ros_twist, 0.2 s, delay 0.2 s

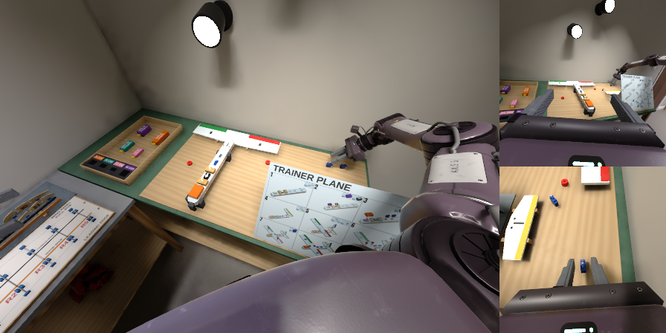R 489 -591 73, 32 51 -80, 84 -54 0, 30. L 449 397 328, 48 -88 -7, -87 -48 10, 110. Base. Head -20 50. Camera 126 -27 659, 60 -22 -77, -35 -94 0

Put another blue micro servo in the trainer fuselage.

right_twist: {linear: {x: 0.000, y: 0.000, z: 0.000}, angular: {x: 0.00, y: 0.00, z: 0.00}}
right_gripper: {position: 0.030}
left_twist: {linear: {x: 0.000, y: 0.000, z: 0.000}, angular: {x: 0.00, y: 0.00, z: 0.00}}
left_gripper: {position: 0.110}
cmd_vel: {linear: {x: 0.000, y: 0.000}, angular: {z: 0.00}}
head: {pan: 0.00, tilt: 0.00}
